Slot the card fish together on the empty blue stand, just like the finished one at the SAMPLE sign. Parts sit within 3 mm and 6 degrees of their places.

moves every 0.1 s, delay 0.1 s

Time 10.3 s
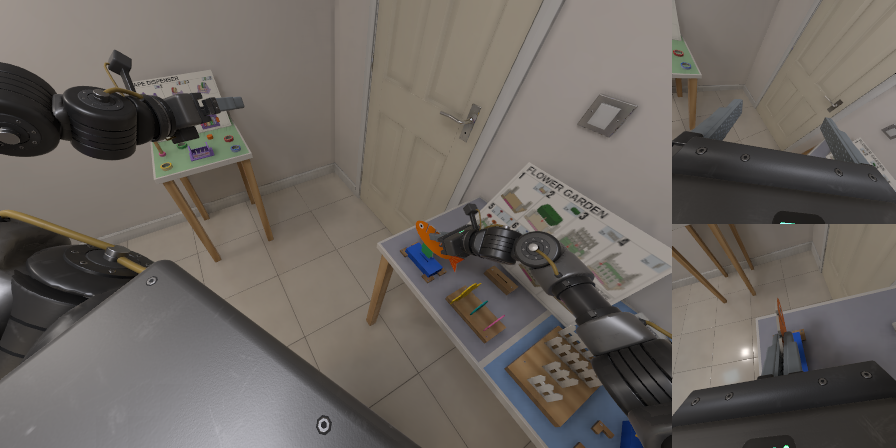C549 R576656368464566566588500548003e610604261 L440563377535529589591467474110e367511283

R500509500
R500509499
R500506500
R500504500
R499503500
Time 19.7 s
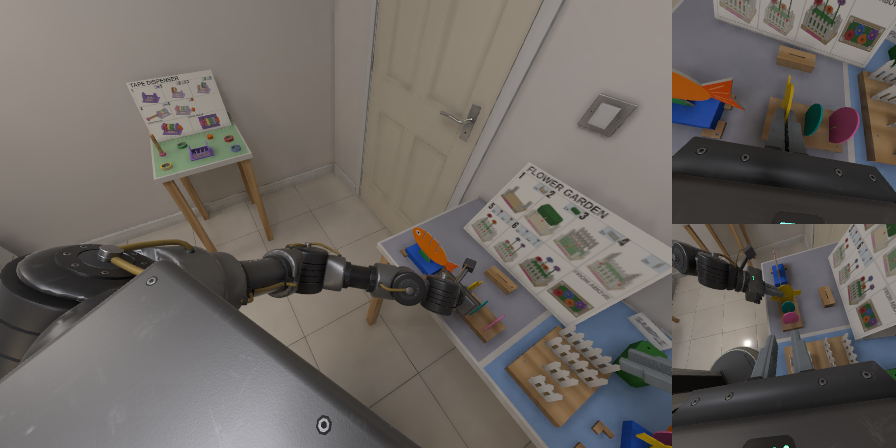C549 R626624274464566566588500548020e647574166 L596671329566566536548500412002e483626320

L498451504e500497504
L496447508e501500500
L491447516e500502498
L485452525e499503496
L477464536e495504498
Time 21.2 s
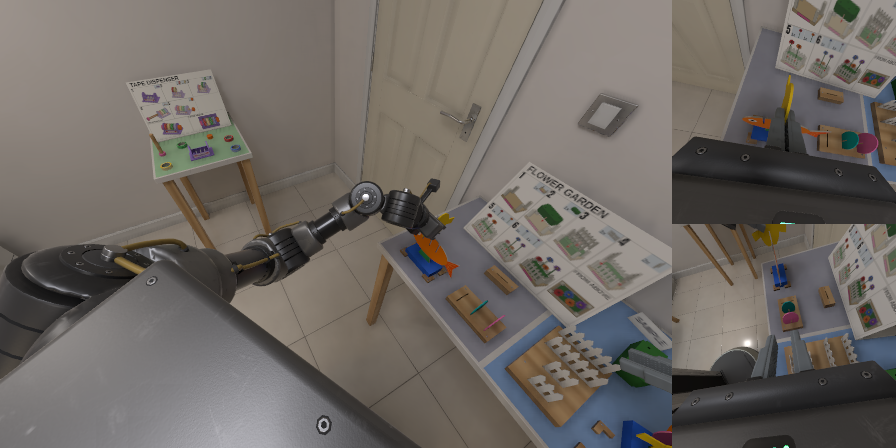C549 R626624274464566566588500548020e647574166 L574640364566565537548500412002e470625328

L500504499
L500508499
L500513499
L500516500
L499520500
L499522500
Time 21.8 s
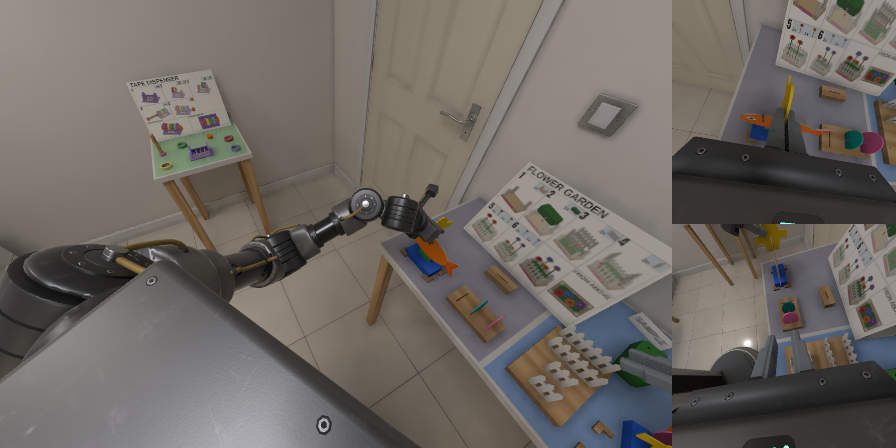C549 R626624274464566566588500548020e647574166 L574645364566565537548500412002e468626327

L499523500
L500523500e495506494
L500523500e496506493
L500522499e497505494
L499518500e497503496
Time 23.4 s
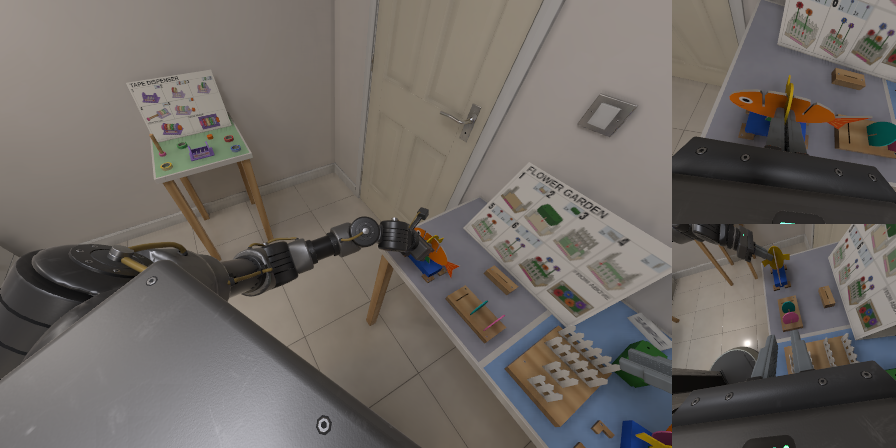C549 R626624274464566566588500548020e647574166 L574664364566566536547500412009e464630324

L497496498
L491491495
L486486491
L483481486
L489485477500500500516
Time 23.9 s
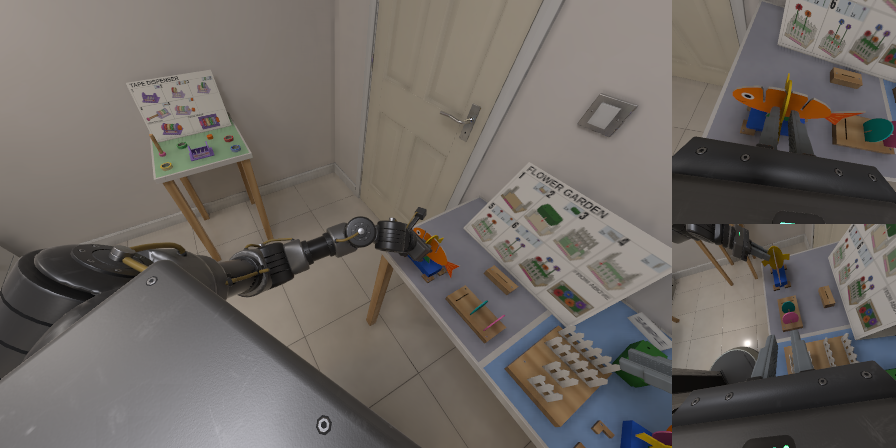C549 R626624274464566566588500548020e647574166 L570661362567565536548500412014e460631323

L503493465
L517502457e511511483
L525508453e518510482
L529511451e521507484
L529511451500501500500
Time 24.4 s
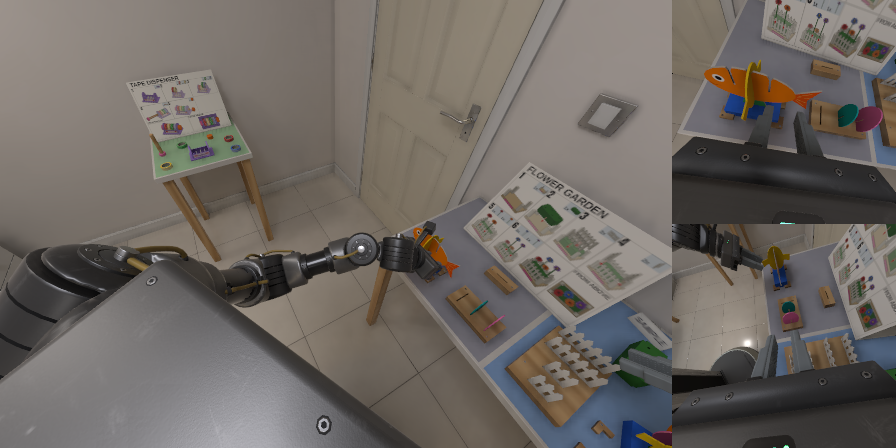C549 R626624274464566566588500548020e647574166 L574659344566565536548500412030e462635317

L528512451
L528513453
L527515458
L524516467
L518515478
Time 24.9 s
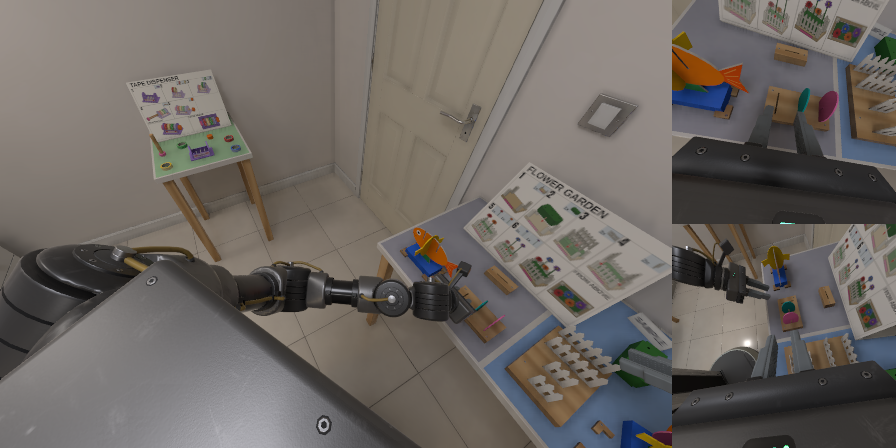C549 R626624274464566566588500548020e647574166 L588665320567565536547500412030e475635312

L511513489
L506508496
hold
L500500500
hold
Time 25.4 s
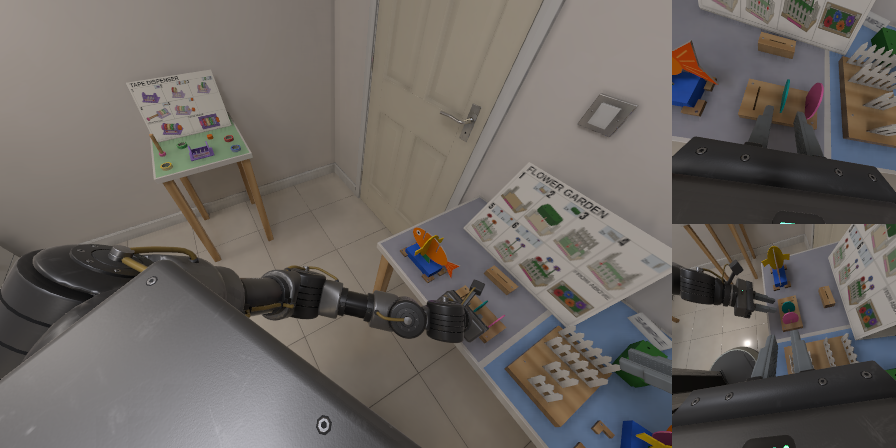C549 R626624274464566566588500548020e647574166 L594671314567565536547500412030e481634309

hold
L504505502
L509510505e507501493
L514514508
L515515508500500500486
L513512507
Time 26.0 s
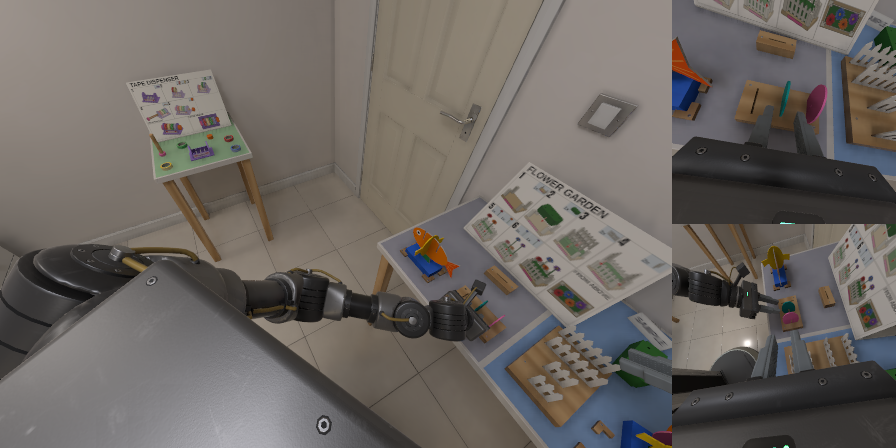C549 R626624274464566566588500548020e647574166 L598675316567565536547500412030e484634307

L508508505
L504504502
hold
hold
L499500500500500500484
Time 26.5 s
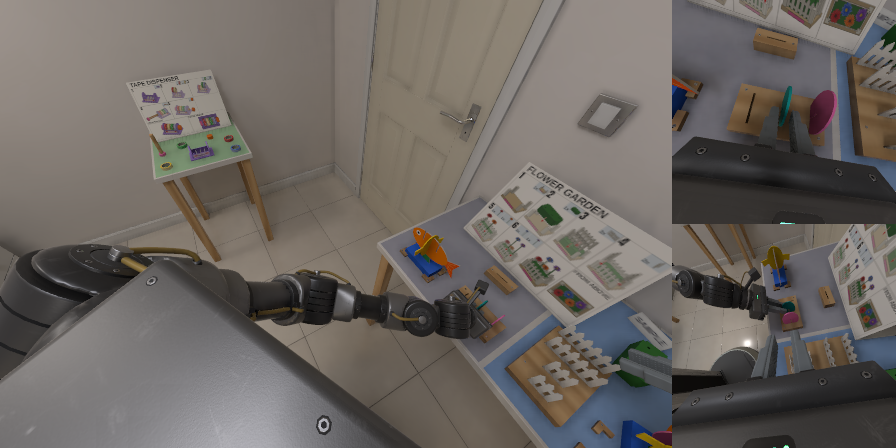C549 R626624274464566566588500548020e647574166 L602679318567565536547500412016e488633306

hold
hold
L500500500
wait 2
L500493500
L500486500
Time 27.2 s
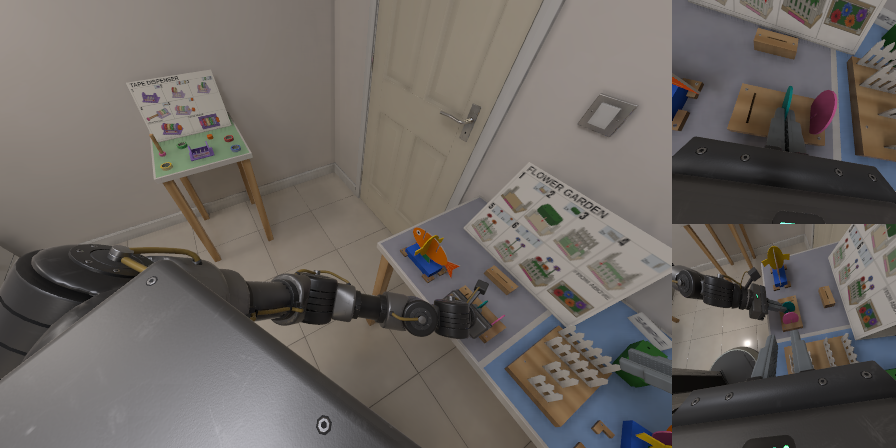C549 R626624274464566566588500548020e647574166 L601678318567565536547500412002e488633306

L500475500
L500466500
L499456502
L497451506e501497503
L493449513
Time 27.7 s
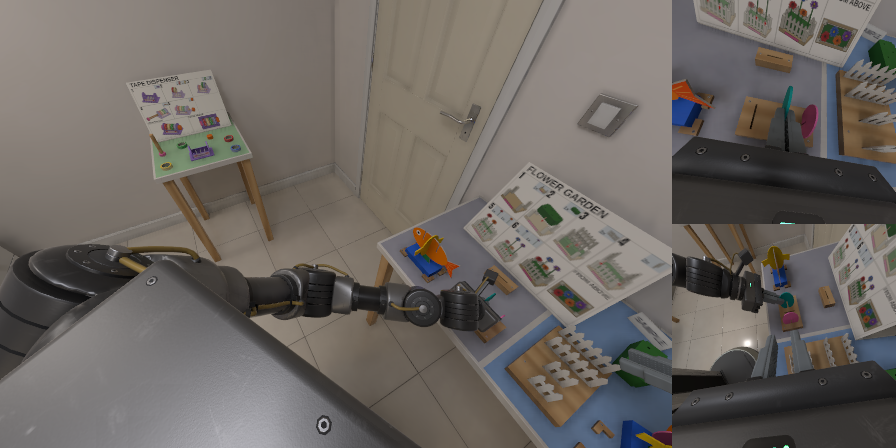C549 R626624274464566566588500548020e647574166 L601664318567565536547500412002e487631309

L488453519
L482461529
L478470537
L474483543e492510490
L473491546500499500500e492510490
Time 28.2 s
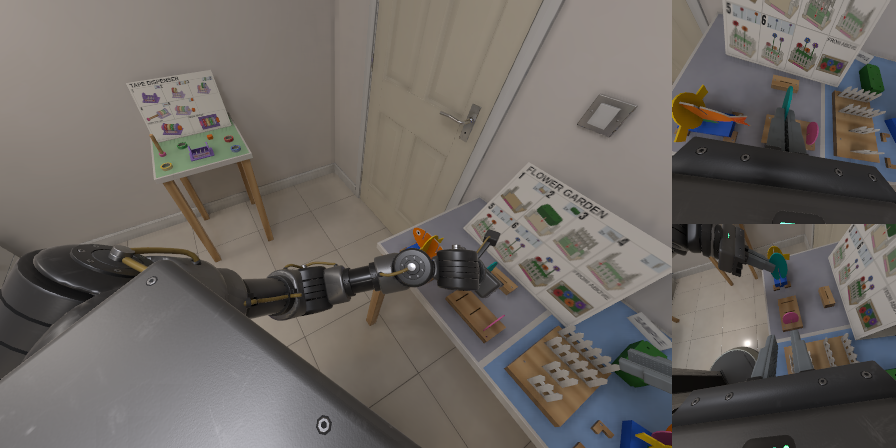C549 R626624274464566566588500548020e647575166 L594643330567565535547500412002e485633309

L472497545
L473500544
L476503538
L481505530
L488506519
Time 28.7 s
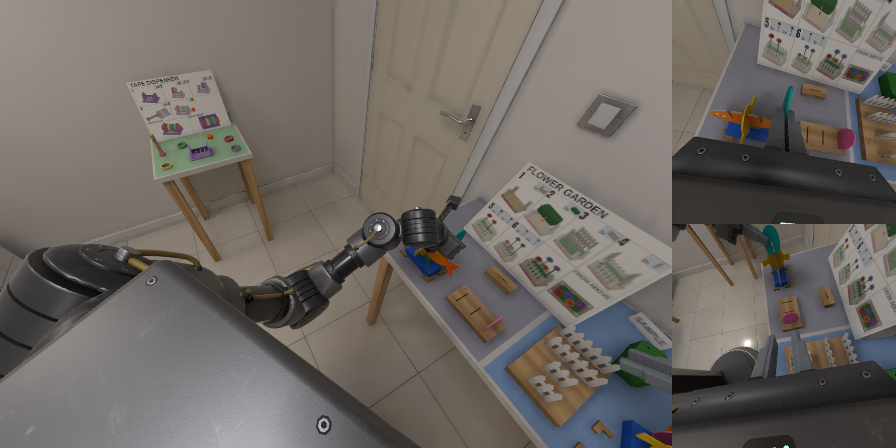C549 R626624274464566566588500548020e647574166 L580641352567565536547500412002e481636307

L494506511e495501502
L498504504
hold
hold
hold
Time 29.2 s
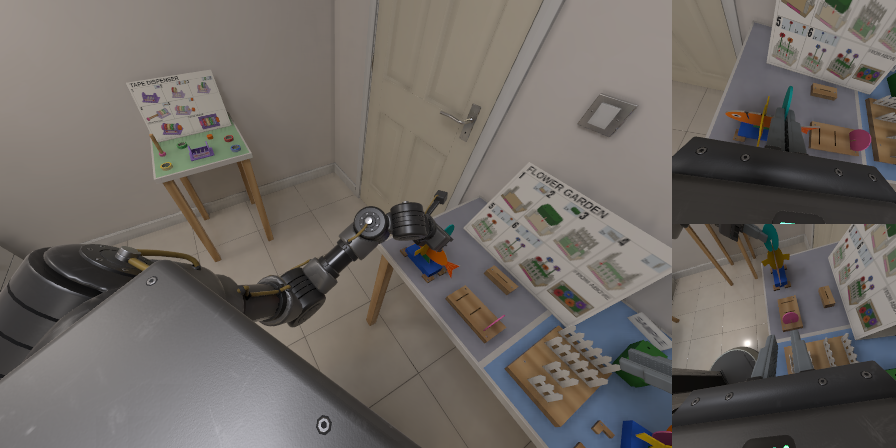C549 R626624274464566566588500548020e647574166 L577643358567565536548500412002e479636308

L499505500
L499510500
L500515500
L500518500
L499522500
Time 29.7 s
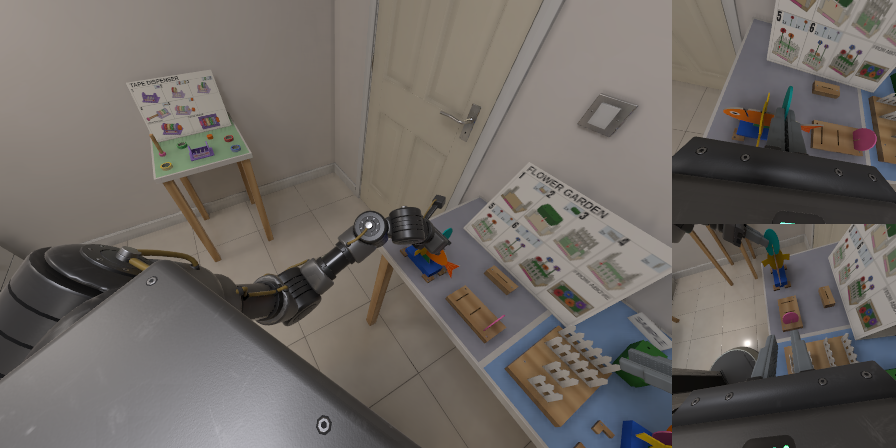C549 R626624274464566566588500548020e647574166 L577648358566565536548500412002e477637308

L500525500e489504499
L499526500e491504497
L500525500
L500521500
L500517500e493500504
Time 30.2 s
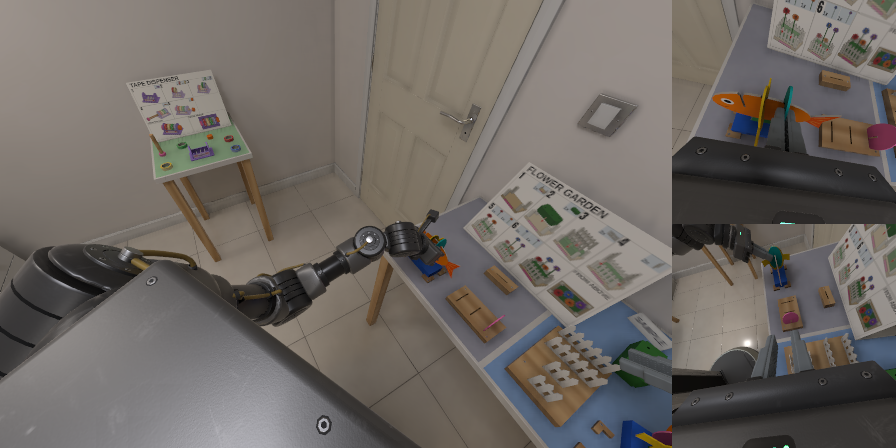C549 R626624274464566566588500548020e647574166 L577661358567565536548500412002e472638308

L499513499e493498507
L499509500e494497507
L500505500e497498504
hold
hold
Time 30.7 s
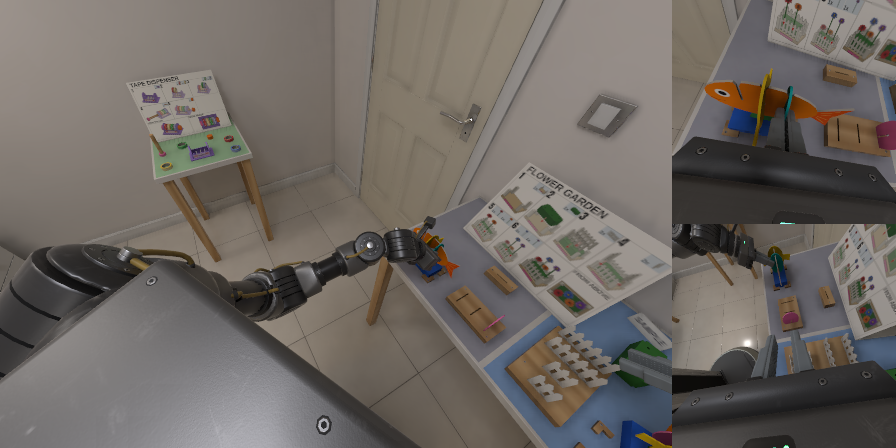C549 R626624274464566566588500548020e647574166 L577666358567565536548500412002e469638311

L500501500500500500512
hold
hold
hold
L499499499
L495495497
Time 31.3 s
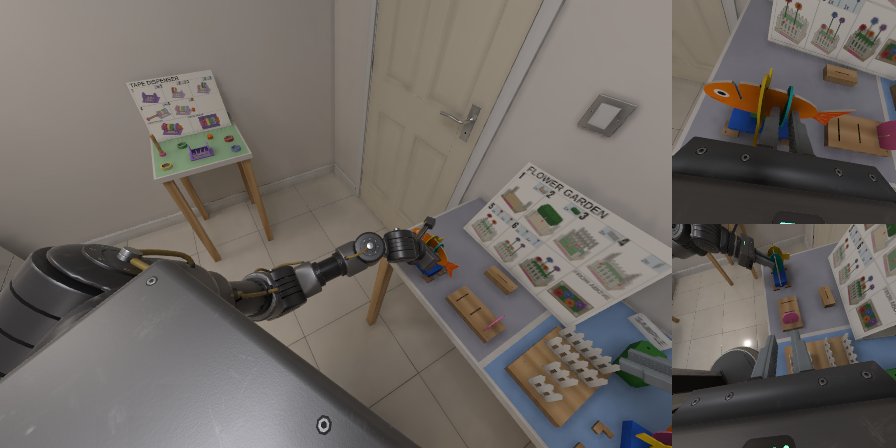C549 R626624274464566566588500548020e647575166 L577666358567565536548500412014e469638311

L490490494
L484484490
L483481484500500500516
L492486475
L505493466e502507486
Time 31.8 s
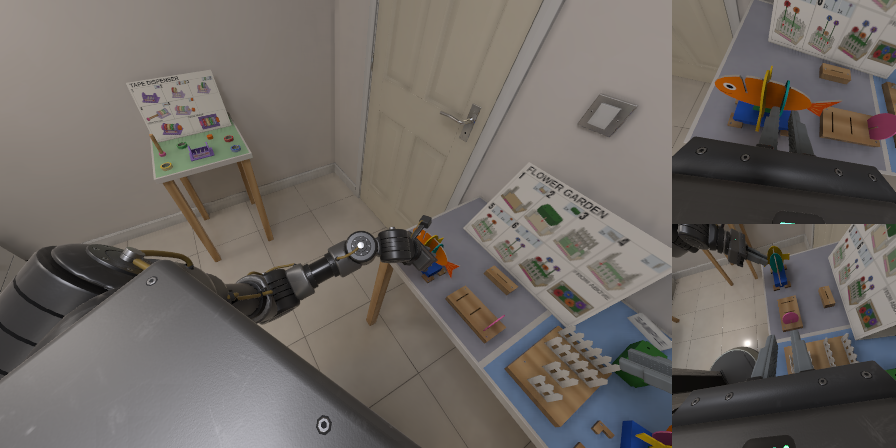C549 R626624274464566566588500548020e647574166 L571660353567565536548500412014e464640309

L518501458
L525505455
L527507454
L526508454
L526508455
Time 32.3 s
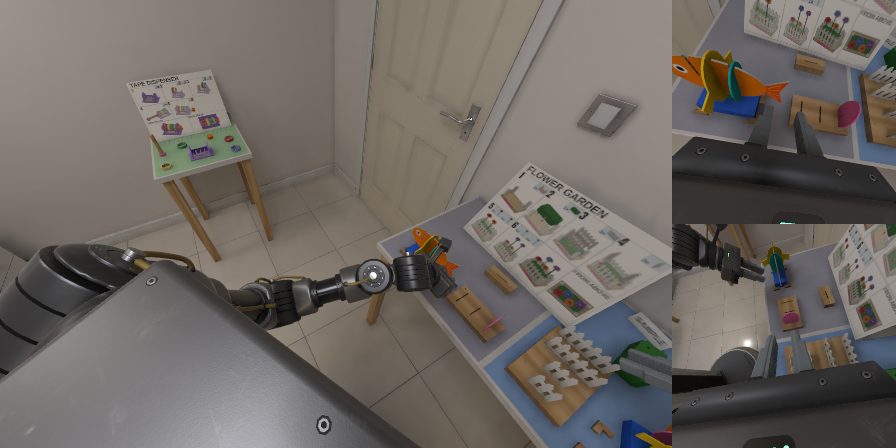C549 R626624274464566566588500548020e647574166 L580660333567565536548500412030e468641305

L527508455e527491502
L527509456e530490500
L526511459499500501500
L523513466
L519513475
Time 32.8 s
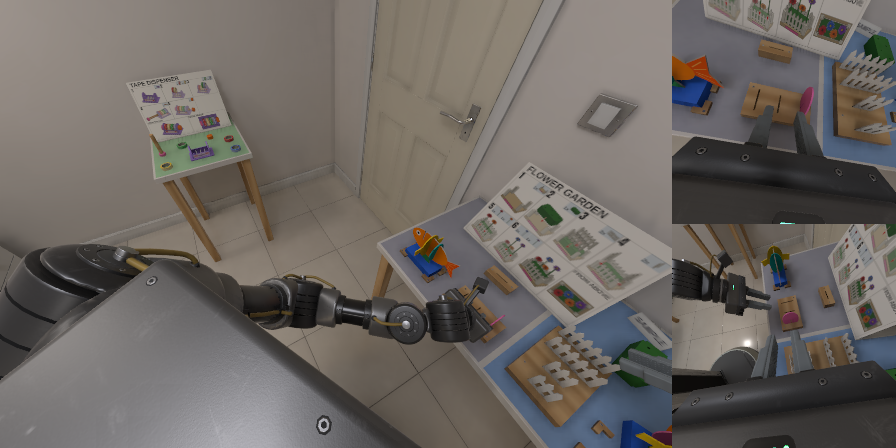C549 R626624274464566566588500548020e647574166 L594665310566566536548500412030e482637304

L512512486
L507509495
L503505499
L500502500
hold
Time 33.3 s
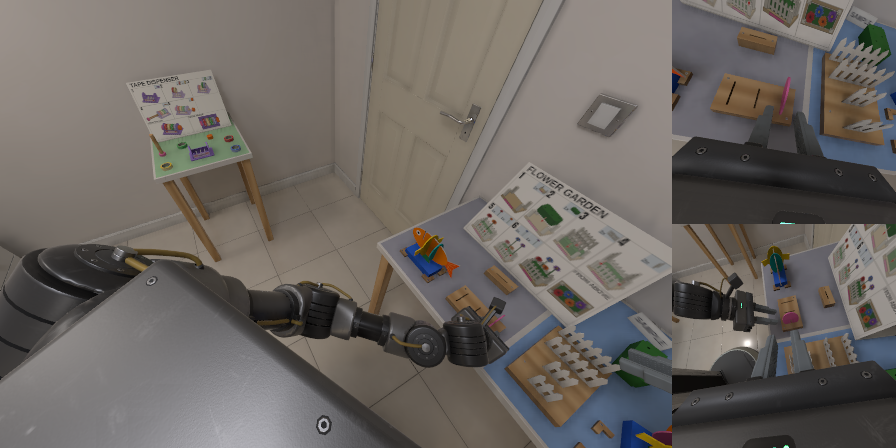C549 R626624274464566566588500548020e647574166 L600670303566566536548500412030e489636300

hold
hold
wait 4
L504504503
L509509506
L513514508
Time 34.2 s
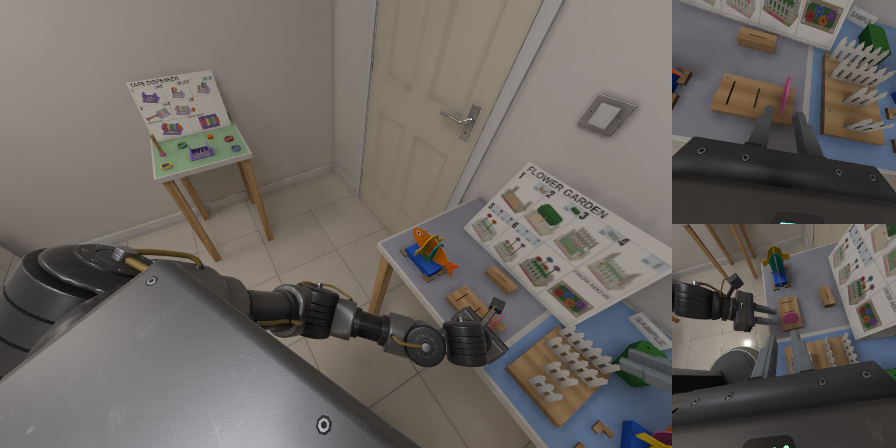C549 R626624274464566566588500548020e647574166 L601671303566566536548500412030e489636300

L515515508500500500486
L513513507
L509508504
hold
L501500501
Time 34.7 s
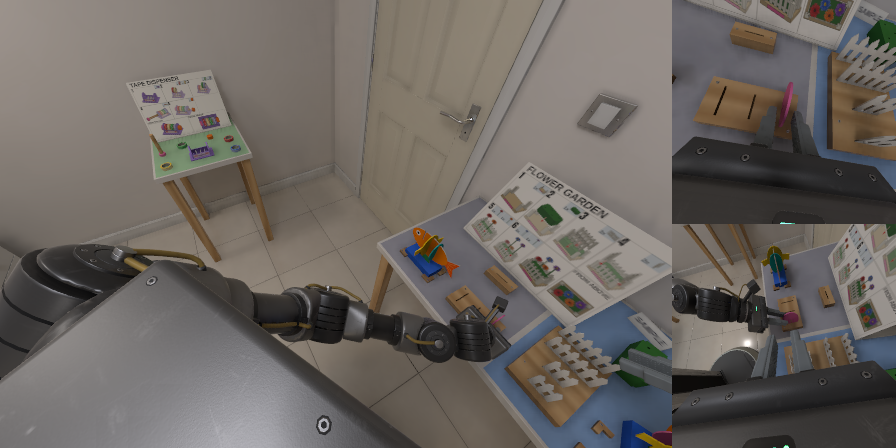C549 R626624274464566566588500548020e647574166 L607678307566566536548500412016e494634297

hold
L500500500500500500484
hold
hold
hold
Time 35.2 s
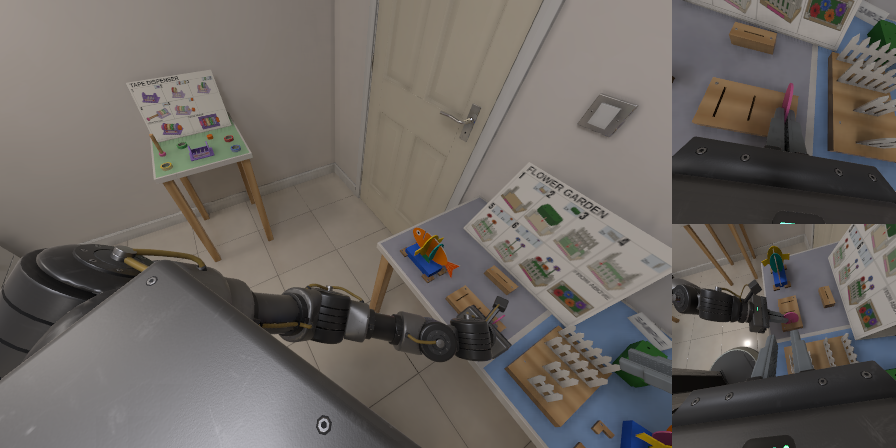C549 R626624274464566566588500548020e647574166 L607678307566566536548500412002e495634297

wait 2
L500493500
L500484500
L500472501
L499464501e499498506
L498455503e500497507
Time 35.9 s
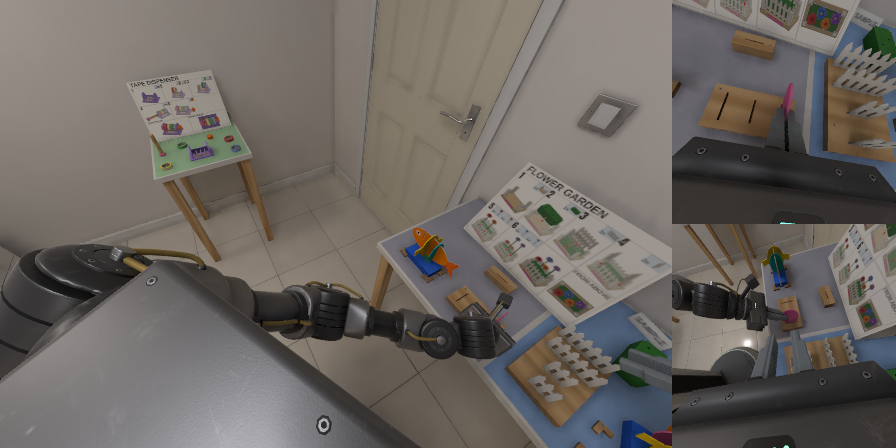C549 R626624274464566566588500548020e647574166 L607672307566566536548500412002e494633299

L496449507e501495509
L492448515e498496511
L487453524e494499508
L480463534e489504505
L476474541e485506504
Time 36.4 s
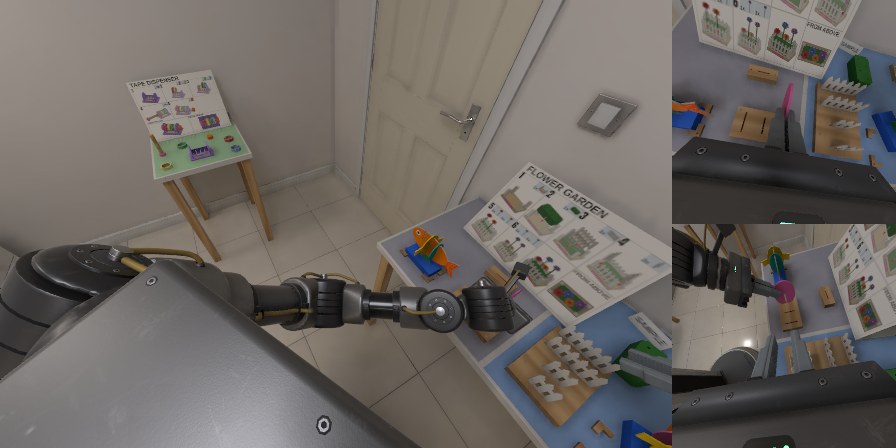C549 R626624274464566566588500548020e647574166 L604647313566566536548500412002e493632303

L473485546
L472493547e483509500
L471498549e486508498
L471500550e489505499
L472501549e493502501
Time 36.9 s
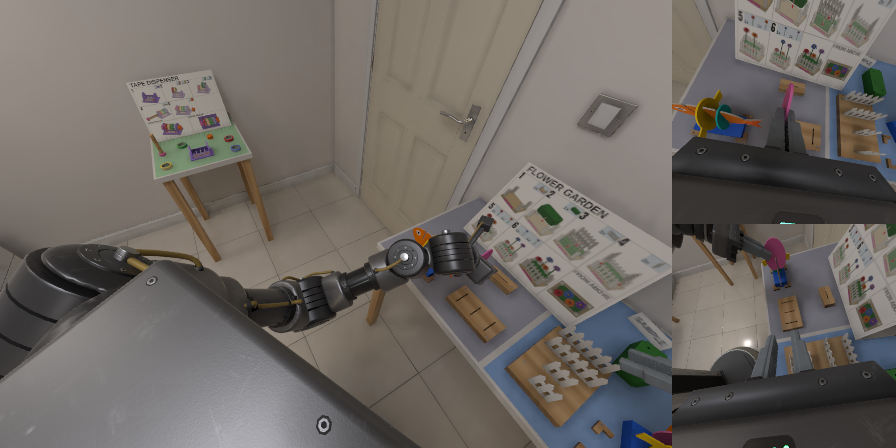C549 R626624274464566566588500548020e647574166 L589639338566566536548500412002e485636302

L471500549e497500504
L472500548e500498505
L473501546e501496508
L476502540e498495511
L480504533e495496512
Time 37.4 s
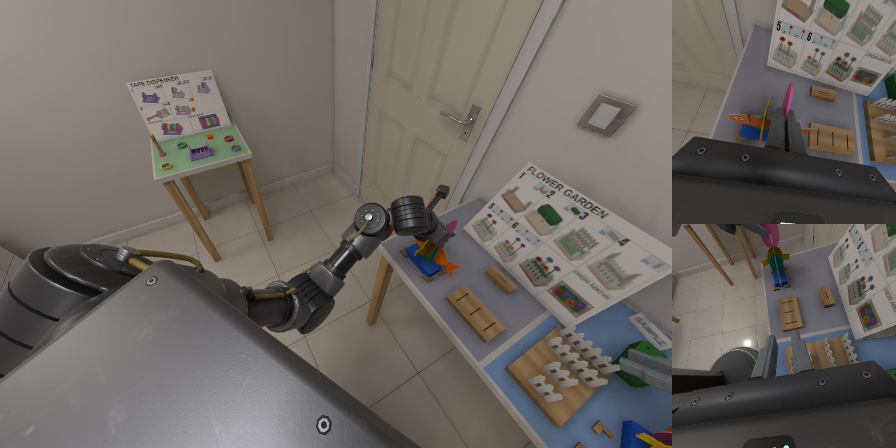C549 R626624274464566566588500548020e647574166 L576640360566566536548500412002e484636305

L487506522e494498509
L493506512
L497504505
hold
hold
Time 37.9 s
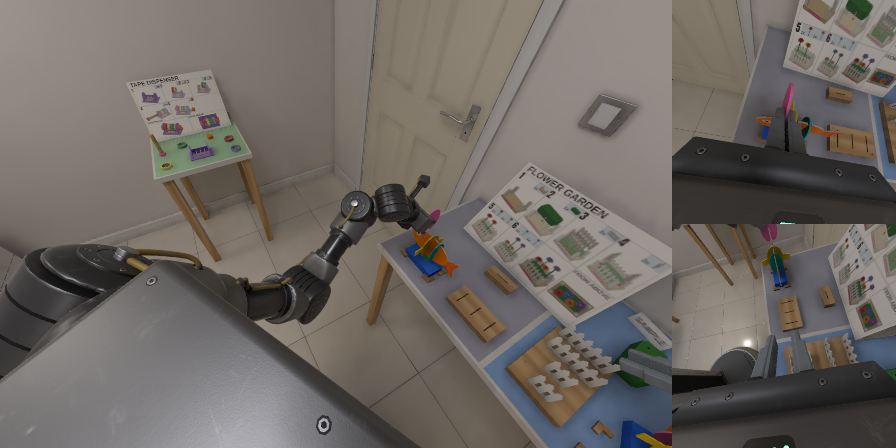C549 R626624274464566566588500548020e647574166 L570642371566566536548500412002e482634309

hold
hold
L500505500
L500510499e489502505
L500516499e483503508
L500519499
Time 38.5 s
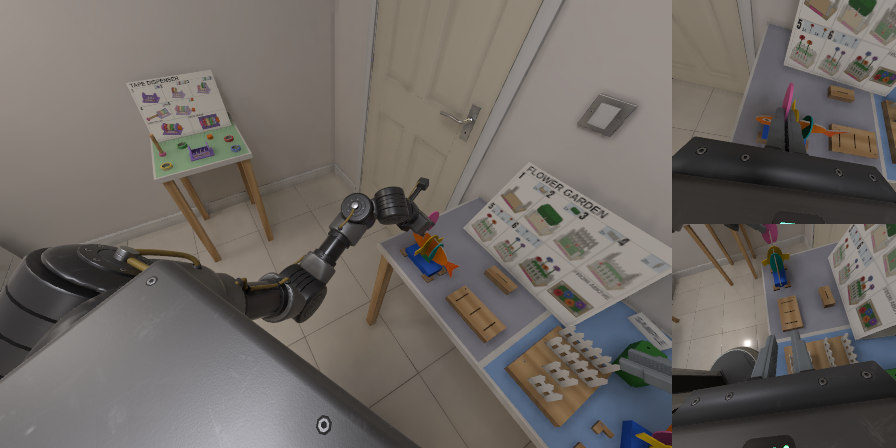C549 R626624274464566566588500548020e647574166 L570645371566566536548500412002e480635310

L500523500
L500525500e484503503
L500526499e482501506
L499525500e485501505
L499522500e488500505
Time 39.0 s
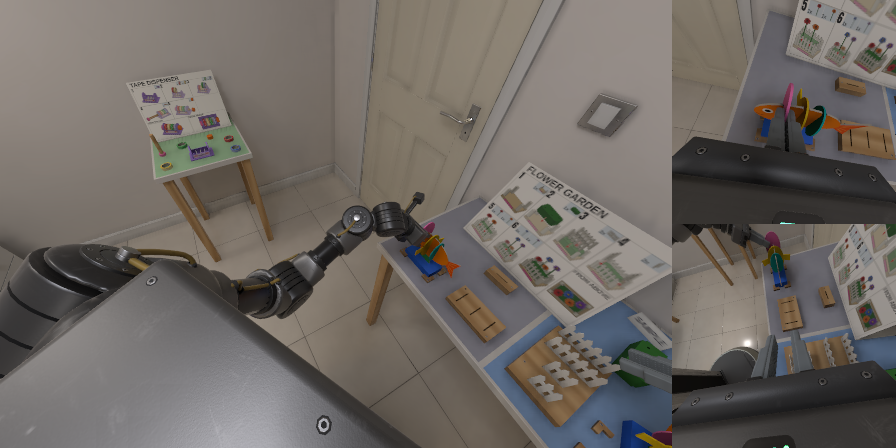C549 R626624274464566566588500548020e647574166 L570658371566566536548500412002e472636312

L500518500e490499507
L500513500e493499505
L500510500
L499506500
hold
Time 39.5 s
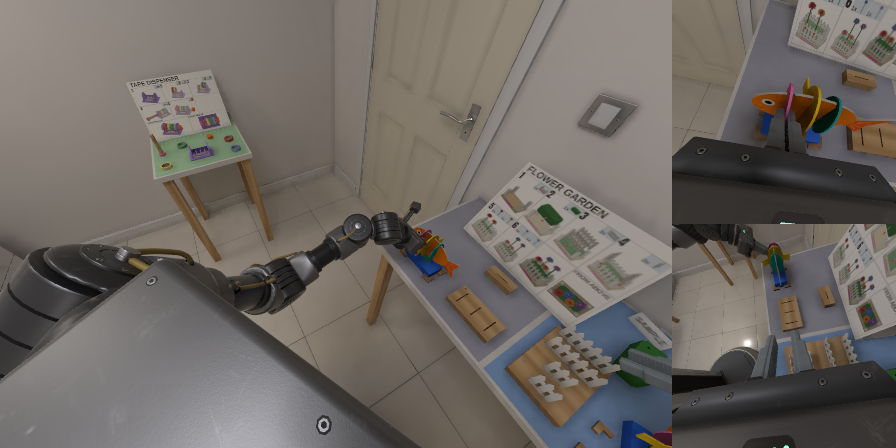C549 R626624274464566566588500548020e647574166 L570665371566566536548500412002e467636314

hold
hold
L500501500500500500512
hold
hold
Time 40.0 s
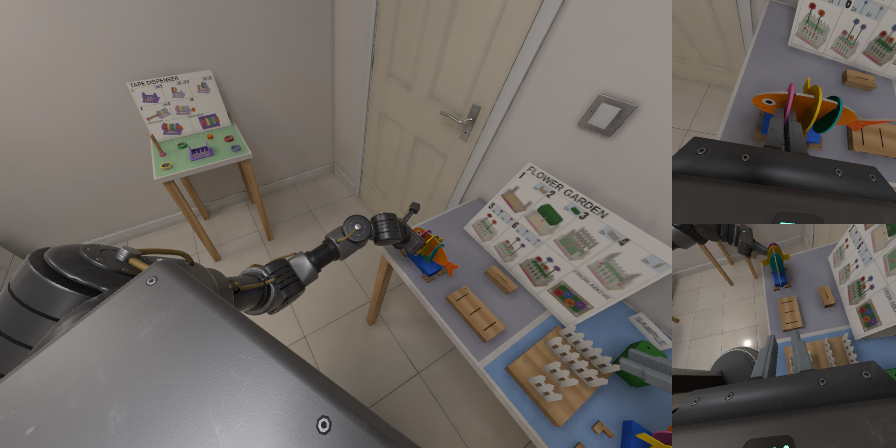C549 R626624274464566566588500548020e647574166 L570666371566566536548500412014e467636314

hold
L499499499
L495494497
L488488494
L478478489
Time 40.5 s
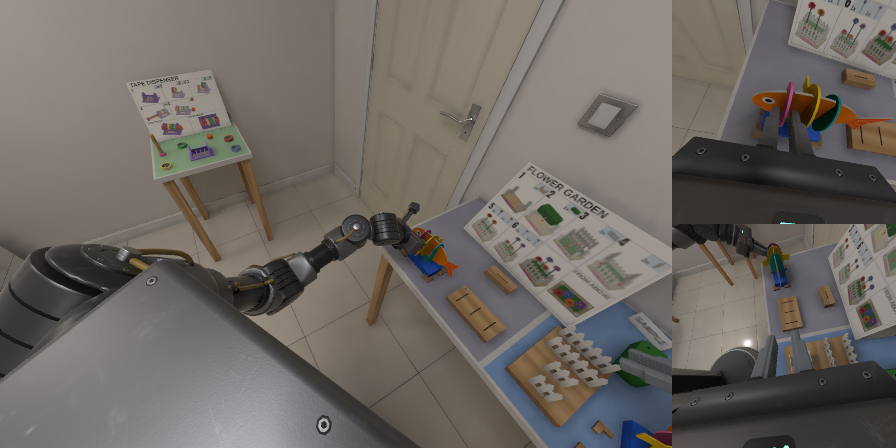C549 R626624274464566566588500548020e647574166 L568664370566566536548500412014e466636314

L471472484
L470471484e488506492
L475475487e495504494
L483482490
L490490494
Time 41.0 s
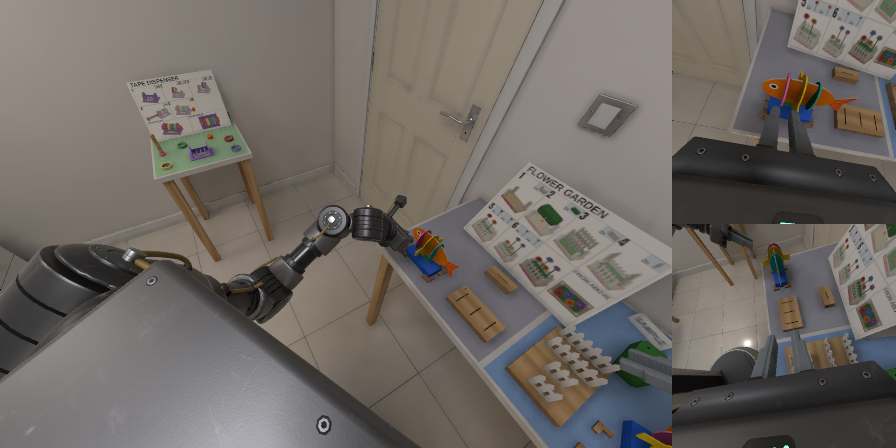C549 R626624274464566566588500548020e647574166 L555651363566565536548500412014e460639311

L495495498
hold
hold
hold
L500500499
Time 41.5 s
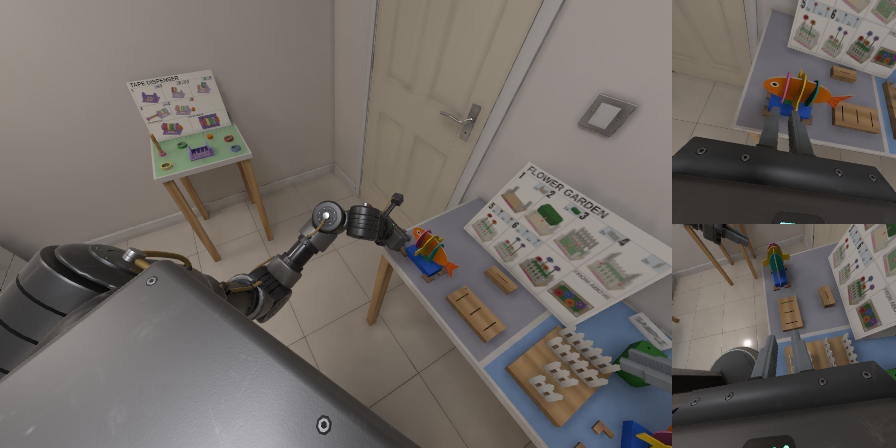C549 R626624274464566566588500548020e647574166 L553649362566566536548500412014e459639311

hold
hold
hold
hold
hold
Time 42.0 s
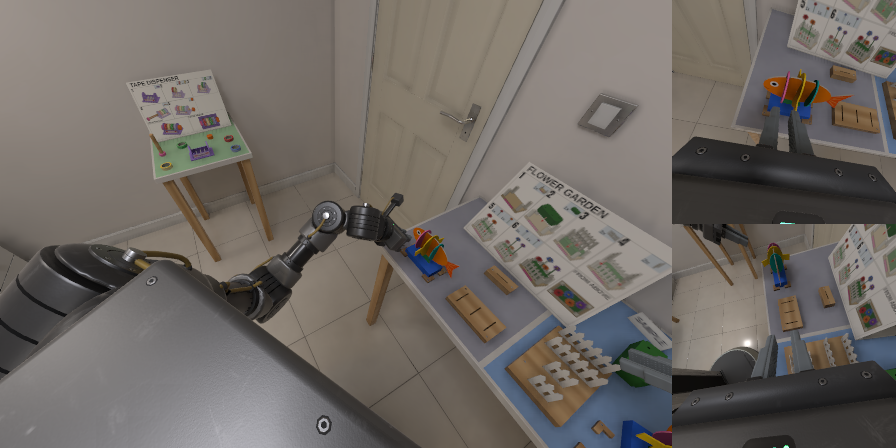C549 R626624274464566566588500548020e647574166 L553649362566566536548500412014e459639311

done
